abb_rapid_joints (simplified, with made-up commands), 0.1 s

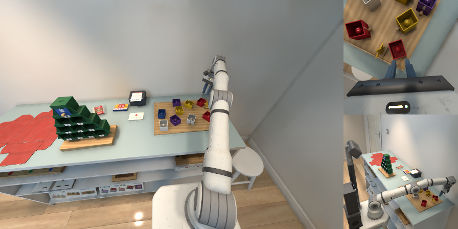R joints 19 65 23 11 105 -140, 731 -189 93, -15 25 -96, 84 54 1, 24. Torso joints 408. Base. Camera 6 142 584, 72 -7 -69, -9 -100 0
MoveAbsJ [19.2,64.5,23.4,11.2,105.2,-140.1], v10, fine, tool0;
g_MoveTo 24.5;
Set_torso [408.1];
Set_base [0.0,0.0,0.0];

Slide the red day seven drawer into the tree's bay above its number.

MoveAbsJ [19.4,68.3,19.2,11.2,105.7,-140.3], v200, fine, tool0;
